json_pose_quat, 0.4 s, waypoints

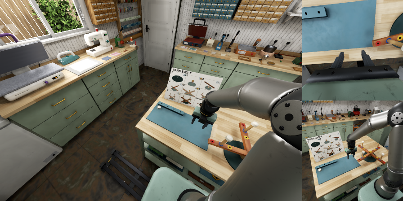R 422 97 175, 0 -1 -100, -3 -100 1, 55. Base. Camera 2 190 727, 59 34 -73, 50 -87 0
{"arm": {"position": [0.422, 0.097, 0.175], "rotation": [0.003, 1.000, -0.015, 0.000], "gripper": 0.055}, "base": [0.000, 0.000, 0.000]}

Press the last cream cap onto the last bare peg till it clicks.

{"arm": {"position": [0.474, 0.234, 0.157], "rotation": [0.001, 1.000, -0.014, 0.001]}}
